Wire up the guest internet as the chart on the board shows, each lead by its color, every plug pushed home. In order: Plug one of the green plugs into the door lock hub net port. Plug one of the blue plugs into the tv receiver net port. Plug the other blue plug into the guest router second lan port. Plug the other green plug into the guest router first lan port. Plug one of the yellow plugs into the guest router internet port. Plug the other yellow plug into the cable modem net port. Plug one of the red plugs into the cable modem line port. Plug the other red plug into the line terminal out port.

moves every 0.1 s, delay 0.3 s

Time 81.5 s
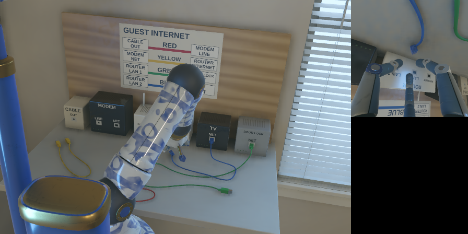C528 R504699565491571569402480508034t500475647i521512647m479512647e510594468

hold
hold
hold
hold
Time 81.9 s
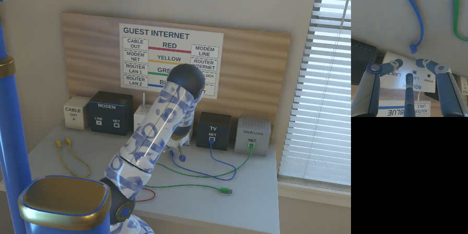C528 R504699565491571569402480508034t500475647i521512647m479512647e510594468

hold
hold
hold
hold
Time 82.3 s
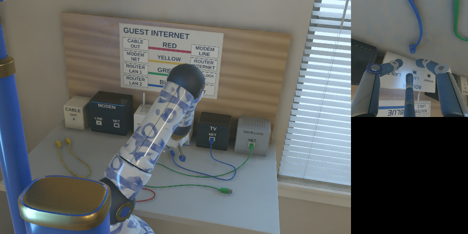C528 R504699565491571569402480508034t500475647i521512647m479512647e510594468

hold
hold
hold
hold
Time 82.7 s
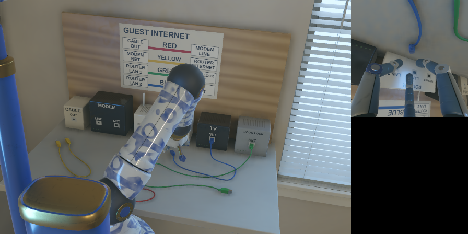C528 R504699565491571569402480508034t500475647i521512647m479512647e510594468

hold
hold
hold
hold
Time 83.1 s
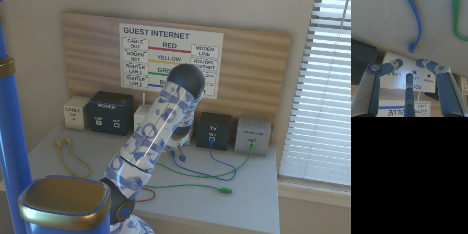C528 R504699565491571570402480508034t500475647i521512647m479512647e510594468

hold
R499499500497498500500
R499497499494495500500
R501496499490491498500
